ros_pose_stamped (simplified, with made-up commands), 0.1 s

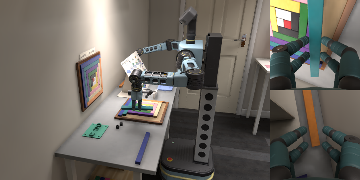R 579 -220 54, 32 50 -81, 95 -17 27, 29, tips 19 -23 131, 19 22 131, -19 22 131, -19 -23 131. L 322 457 81, 6 -26 -96, -18 95 -27, 20, tips 18 18 131, 19 -18 131, -19 -18 131, -19 18 131. Base. Camera 14 1587 675, 25 -89 -38, -96 -27 -1
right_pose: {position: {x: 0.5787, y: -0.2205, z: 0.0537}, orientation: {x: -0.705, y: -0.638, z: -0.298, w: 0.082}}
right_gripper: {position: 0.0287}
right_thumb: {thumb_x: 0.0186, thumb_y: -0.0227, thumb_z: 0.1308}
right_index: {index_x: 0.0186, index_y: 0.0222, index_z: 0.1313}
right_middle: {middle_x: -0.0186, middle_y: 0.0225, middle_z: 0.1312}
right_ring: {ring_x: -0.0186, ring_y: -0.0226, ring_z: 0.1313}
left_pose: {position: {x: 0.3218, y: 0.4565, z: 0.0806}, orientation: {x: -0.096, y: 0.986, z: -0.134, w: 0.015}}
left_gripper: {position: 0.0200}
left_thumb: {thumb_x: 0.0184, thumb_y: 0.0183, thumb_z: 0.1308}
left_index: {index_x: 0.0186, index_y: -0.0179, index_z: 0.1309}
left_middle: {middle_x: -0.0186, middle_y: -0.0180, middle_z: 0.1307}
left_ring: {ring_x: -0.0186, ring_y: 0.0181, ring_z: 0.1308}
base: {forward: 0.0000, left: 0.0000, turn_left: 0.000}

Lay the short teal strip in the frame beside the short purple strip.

right_pose: {position: {x: 0.5789, y: -0.2206, z: 0.0537}, orientation: {x: -0.705, y: -0.638, z: -0.298, w: 0.082}}
right_gripper: {position: 0.0284}
right_index: {index_x: 0.0186, index_y: 0.0223, index_z: 0.1312}
right_middle: {middle_x: -0.0186, middle_y: 0.0226, middle_z: 0.1311}
right_ring: {ring_x: -0.0186, ring_y: -0.0226, ring_z: 0.1312}
left_pose: {position: {x: 0.2949, y: 0.4570, z: 0.0671}, orientation: {x: -0.006, y: 0.988, z: -0.153, w: -0.002}}
left_gripper: {position: 0.0051}
left_thumb: {thumb_x: 0.0184, thumb_y: 0.0159, thumb_z: 0.1300}
left_index: {index_x: 0.0186, index_y: -0.0126, index_z: 0.1294}
left_middle: {middle_x: -0.0186, middle_y: -0.0127, middle_z: 0.1292}
left_ring: {ring_x: -0.0186, ring_y: 0.0120, ring_z: 0.1292}
base: {forward: 0.0000, left: 0.0001, turn_left: 0.000}
